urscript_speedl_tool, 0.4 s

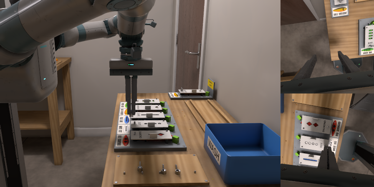R -28 280 759, 0 100 -1, -100 0 -5, 2. L -21 215 1233, -1 100 0, 5 0 -100, 80. Base. Camera 350, 0 28 96, 100 0 0

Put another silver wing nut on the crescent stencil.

speedl(in_tool([-0.231, -0.027, -0.001, -0.01, 0.01, -0.35]), a=5) # right
rq_move(255) # right
speedl(in_tool([0.000, -0.001, 0.000, 0.00, 0.00, 0.00]), a=5) # left
rq_move(95) # left
set_base([0.000, 0.000, 0.000])
